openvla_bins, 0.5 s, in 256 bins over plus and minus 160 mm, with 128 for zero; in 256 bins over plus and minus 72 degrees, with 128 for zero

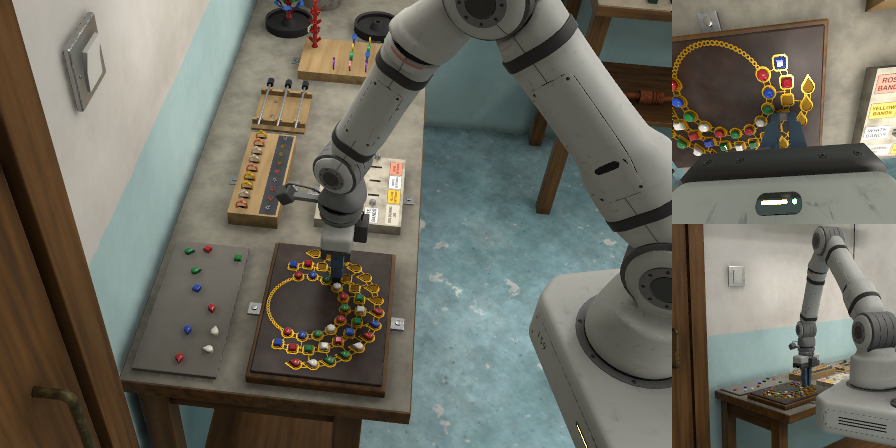R 3 70 1284, -3 70 71, 12 -70 70, 11. Base. Camera 995, 3 -71 -70

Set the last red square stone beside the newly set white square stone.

121 118 121 128 129 129 61 128 128 128
